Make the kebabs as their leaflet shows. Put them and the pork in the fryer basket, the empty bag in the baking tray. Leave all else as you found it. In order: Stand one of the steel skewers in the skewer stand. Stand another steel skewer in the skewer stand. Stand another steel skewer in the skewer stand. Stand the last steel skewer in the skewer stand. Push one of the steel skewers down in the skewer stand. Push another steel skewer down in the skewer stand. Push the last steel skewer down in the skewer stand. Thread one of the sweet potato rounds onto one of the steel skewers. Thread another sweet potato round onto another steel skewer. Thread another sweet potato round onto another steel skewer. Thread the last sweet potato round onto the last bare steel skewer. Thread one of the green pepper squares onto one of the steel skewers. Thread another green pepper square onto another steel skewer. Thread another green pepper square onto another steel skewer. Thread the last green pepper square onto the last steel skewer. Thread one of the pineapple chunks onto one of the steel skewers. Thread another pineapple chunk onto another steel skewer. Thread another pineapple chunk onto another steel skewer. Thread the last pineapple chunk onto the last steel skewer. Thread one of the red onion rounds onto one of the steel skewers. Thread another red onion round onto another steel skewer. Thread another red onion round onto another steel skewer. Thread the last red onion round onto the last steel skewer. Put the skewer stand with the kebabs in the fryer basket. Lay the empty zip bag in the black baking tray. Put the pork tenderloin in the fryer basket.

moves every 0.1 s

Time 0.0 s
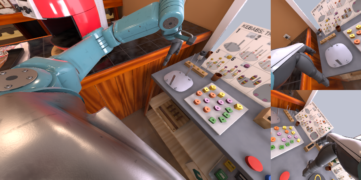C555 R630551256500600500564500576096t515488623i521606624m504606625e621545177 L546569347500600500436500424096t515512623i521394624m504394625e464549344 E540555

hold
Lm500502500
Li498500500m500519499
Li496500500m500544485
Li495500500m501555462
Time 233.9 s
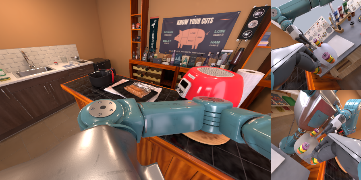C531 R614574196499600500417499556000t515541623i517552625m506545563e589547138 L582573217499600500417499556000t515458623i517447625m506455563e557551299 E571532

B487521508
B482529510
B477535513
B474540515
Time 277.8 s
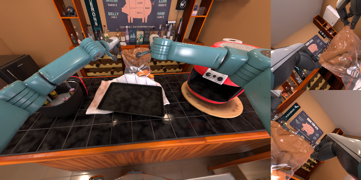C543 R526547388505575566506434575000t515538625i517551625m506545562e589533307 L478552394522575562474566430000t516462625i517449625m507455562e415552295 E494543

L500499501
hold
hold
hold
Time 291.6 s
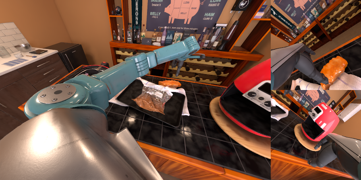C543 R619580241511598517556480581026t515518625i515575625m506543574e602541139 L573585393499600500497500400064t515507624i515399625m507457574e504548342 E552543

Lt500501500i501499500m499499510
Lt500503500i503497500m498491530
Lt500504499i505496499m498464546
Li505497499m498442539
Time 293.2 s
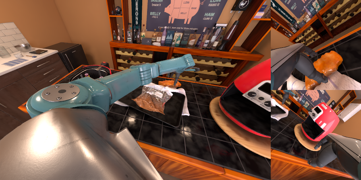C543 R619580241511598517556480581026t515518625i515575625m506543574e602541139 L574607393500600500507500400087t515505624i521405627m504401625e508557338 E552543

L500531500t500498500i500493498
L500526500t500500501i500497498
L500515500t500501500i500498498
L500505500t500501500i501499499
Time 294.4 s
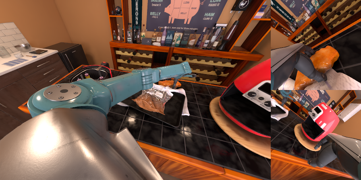C543 R619580241511598517556480581026t515518625i515575625m506543574e602541139 L574616393500600500507500400076t515499625i521408625m504408625e510561335 E552543

Lt500496500i500506500m500505500
Lt500496500i500505500m500505500
Lt500496500i500505500m500505500
Lt500496500i500506500m500505500
Lt500495500m500505500
Li500505500m500505500
Lt500495500i500505500m500505500
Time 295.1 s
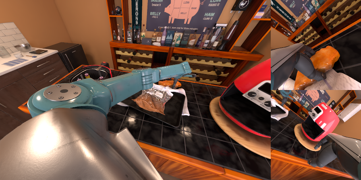C543 R619580241511598517556480581026t515518625i515575625m506543574e602541139 L574616393500600500507500400065t515495624i521415625m504414625e510561335 E552543

Lt500499500i500505500m500505500
Li500505500m500505500
Li500505500m500505500
Lt500499500i500505500m500505500
Li500505500m500505500
Lm500505500
Li500505500m500506500
hold
Li500505500m500503499
Li499505500m500501499
hold
Li500505500m500501500
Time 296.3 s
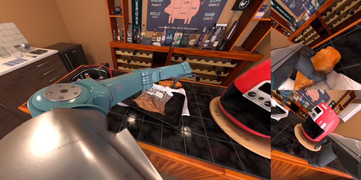C543 R619580241511598517556480581026t515518625i515575625m506543574e602541139 L574616393500600500507500400065t515499624i521420626m504418626e510561335 E552543

Lt501492501i500504500m500502500
Lt501482500i500510498m500506499
Lt502472499i499517497m500510498
Lt502471497i499518496m500511497
Lt502473496i499518496m500512497
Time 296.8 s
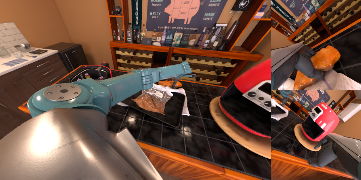C543 R619580241511598517556480581026t515518625i515575625m506543574e602541139 L574616393500600500507500400050t515488625i521425625m504421625e510561335 E552543

Lt502474495i500518496m500512498
Li500518496m500513498
Lt501476495i500519496m500513498
Lt502476495
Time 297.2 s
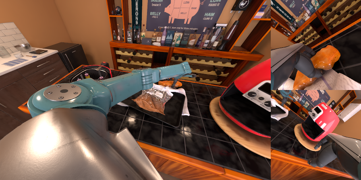C543 R619580241511598517556480581026t515518625i515575625m506543574e602541139 L574616393500600500507500400041t515483624i522429625m504425625e510561335 E552543

Lt502476495i499518496m500512497
Lt502475495i499518495m500513497
Li499518495
Li499518495
Lt502474494i499518495m501512497
Li499518495
Lm500512497
Li499518495
Lt503474494m500513497
Li499518495
hold
Lt503473494i499519495m500513496
hold
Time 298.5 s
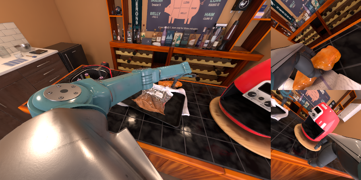C543 R619580241511598517556480581026t515518625i515575625m506543574e602541139 L574616393500600500507500400036t514482624i521433626m504429626e510561335 E552543

Li499519494
Lm500513496
L500497499
L500489499
L500480500
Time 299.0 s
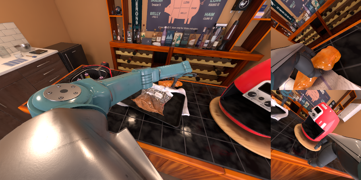C543 R619580241511598517556480581026t515518625i515575625m506543574e602541139 L574614393500600500507500400035t514482624i520433626m504429626e510561335 E552543

L500472500i500519494
L500470499t503473493
L500470500e497485506
L500475500e498486504
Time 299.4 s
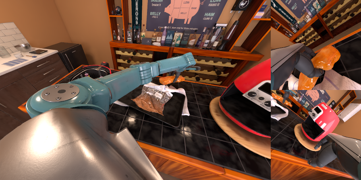C543 R619580241511598517556480581026t515518625i515575625m506543574e602541139 L574602393500600500507500400035t515482624i521434625m504430626e508556338 E552543

L500484500
Lm500513496
hold
hold
L490489499t502473494
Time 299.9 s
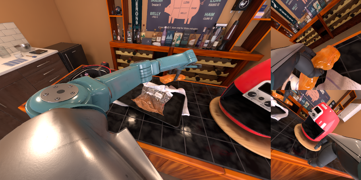C543 R619580241511598517556480581026t515518625i515575625m506543574e602541139 L574600393500600500507500400034t515481624i521434625m503430626e508554338 E552543

L480479499
L471472499t502472493i499519494
L468470498
L465468498500501500500
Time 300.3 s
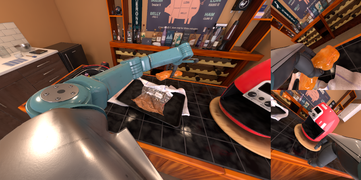C543 R619580241511598517556480581026t515518625i515575625m506543574e602541139 L564590392500600500507500400034t515481624i521434626m503430626e496553345 E552543

L463469498499504501500m501513496
L458474498499508501500
L455480499499512500500e447493512
L456488499499515500500e443494508
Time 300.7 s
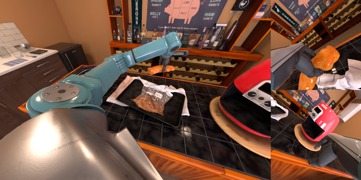C543 R619580241511598517556480581026t515518625i515575625m506543574e602541139 L547579391500600501496501400033t515481624i520435626m504431626e476551351 E552543

L458494498499518501500t502471493
L460498498499519501500
L461499498499519500500i500519494
L461498498499518500500
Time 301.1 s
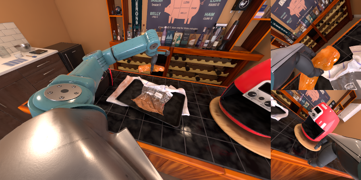C543 R619580241511598517556480581026t515518625i515575625m506543574e602541139 L529578391500600500469500405033t515481624i521435626m504431626e453549351 E552543

L461498498500518500500m500513495
L461498498500519500500
L461499498499519500500i499519493
L461499498499519500500
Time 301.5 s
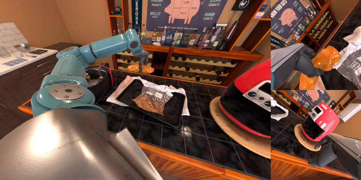C543 R619580241511598517556480581026t515518625i515575625m506543574e602541139 L513578390500600500444500417033t515481624i522435626m504431626e432543344 E552543

L462499498499519500500
L461498498500519501500
L461498498500518501500
L461498498500518500500
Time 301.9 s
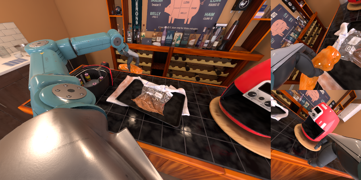C543 R619580241511598517556480581026t515518625i515575625m506543574e602541139 L496578389500600500424500435032t515481624i522435626m504431626e417534334 E552543

L461499499500519500500
L461498499500519500500
L462498498500519500500
L462499497500519500500e490504490
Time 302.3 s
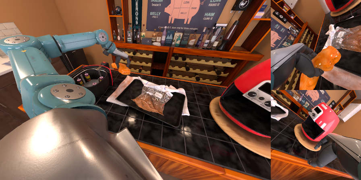C543 R619580241511598517556480581026t515518625i515575625m506543574e602541139 L480578388500600500409501458032t515481624i522436626m504431626e410529327 E552543

L462499498500520501500e493505493
L461499498500520501500e495504495
L461499498500519501500
L462499498500519501500
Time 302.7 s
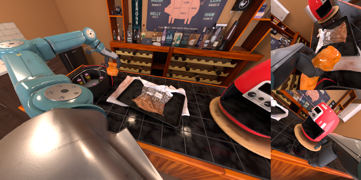C543 R619580241511598517556480581026t515518625i515575625m506543574e602541139 L463578388501600500401501485032t515481624i522436626m504431626e407532324 E552543

L462499498500519501500
L460499498500519501500
L458500498500518501500
L456502498500516501500
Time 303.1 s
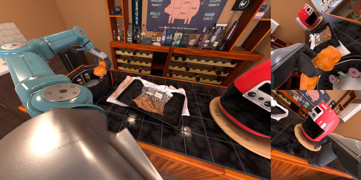C543 R619580241511598517556480581026t515518625i515575625m506543574e602541139 L446579387501600500401501512032t515481624i522436626m504431626e408533325 E552543

L454503498500513501500
L453505498500511501500
L455506498500509501500
L462505498500507502500
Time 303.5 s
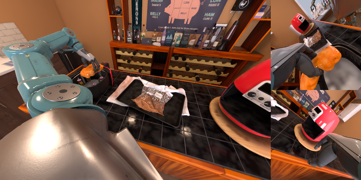C543 R619580241511598517556480581026t515518625i515575625m506543574e603541139 L427581386502600500404501529032t515481624i522436626m504431626e410535328 E552543

L471503498500505502500
L483501499
hold
hold
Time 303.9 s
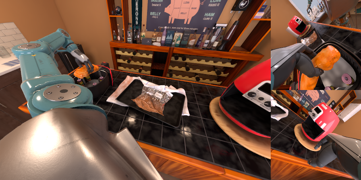C543 R619580241512598517556480581026t515518625i515575625m506543574e603541139 L418582386501600500406501533032t515481624i522436626m504431626e412535330 E552543

hold
L500499499
hold
hold
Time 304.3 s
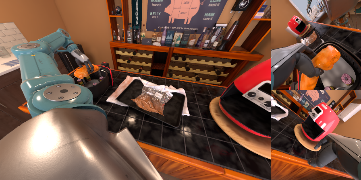C543 R619580241511598517556480581026t515518625i515575625m506543574e603541139 L418582386500600500406500533032t515481624i522436626m504431626e412535330 E552543

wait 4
L500498499
hold
hold
hold
L501505495500501500500
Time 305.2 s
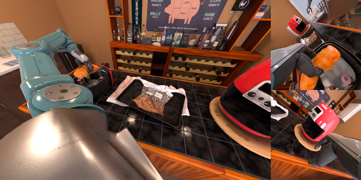C543 R619580241511598517556480581026t515518625i515575625m506543574e603541139 L418582385500600500406500533032t515481624i522436626m504431626e412535330 E552543

L502512491
L501517492
L501519496
L501523499
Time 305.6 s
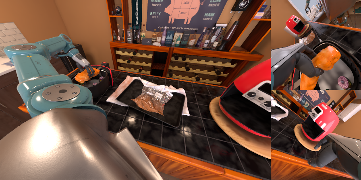C543 R619580241511598517556480581026t515518625i515575625m506543574e603541139 L419589383500600500406500534032t515480624i522436625m504431626e409536327 E552543

L500526500
L500528500
L500528500
L500525500
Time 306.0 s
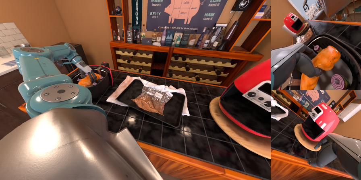C543 R619580241511598517556480581026t515518625i515575625m506543574e603541139 L419601383500600500406500533032t515480624i522436625m504431626e410538328 E552543

L500523500
L500520500
L500516500
L500508500
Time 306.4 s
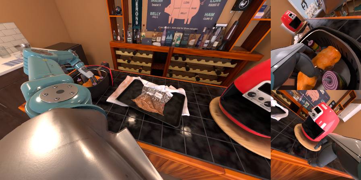C543 R619580241511598517556480581026t515518625i515575625m506543574e603541139 L419610383500600500406500534032t515480624i522436625m504431626e413541330 E552543

L500502500
hold
hold
L500502500t502475494i499514495m501510497
Lt501491498i499499499m501498499
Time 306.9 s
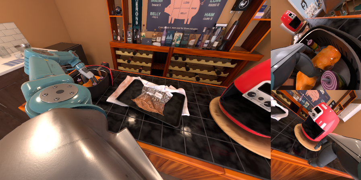C543 R619580241511598517556480581026t515518625i515575625m506543574e602541139 L419611383500600500406500533031t515481624i522436625m504432626e413541331 E552543

L500501500t501508501i499482501m500485500
Lt500513500i499478500m500482499
Lt500512500i500480499m500484499
Lt500509499m500491499
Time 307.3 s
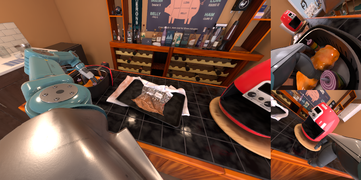C543 R619580241511598517556480581026t515518625i515575625m506543574e603541139 L419611383500600500406500534065t515494624i521413626m504413625e413541330 E552543

Lt500506500i500497500m500498500
Li500502500
Lt499500500
Lt500497500
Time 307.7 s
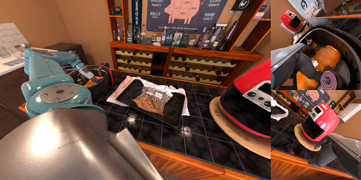C543 R619580241511598517556480581026t515518625i515575625m506543574e603541139 L419611383500600500406500534071t515497624i521411625m504411625e413541331 E552543

Lt500496500
Lt500496500
hold
Lt500497500
Lt500497500
hold
L500494500
L500483500
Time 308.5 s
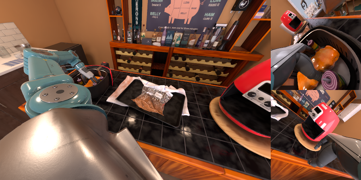C543 R619580241511598517556480581026t515518625i515575625m506543574e603541139 L419609383500600500406500534069t515495624i521411625m504411625e412541330 E552543

L500471500
L500462500
L500457500
L500454500t500501500
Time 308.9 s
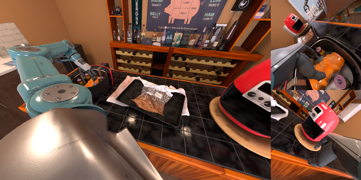C543 R619580241512598517556480581026t515518625i515575625m506543574e602541139 L419593383500600500406500534067t515494624i521411625m504411625e409537327 E552543

L500455499
L498461497
L495468494
L491474489
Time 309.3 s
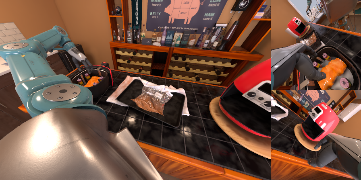C543 R619580241511598517556480581026t515518625i515575625m506543574e602541139 L417577381500600500406500534068t515495624i521411625m504411625e408533325 E552543

L486479483
L481485477
L476490471
L471492465
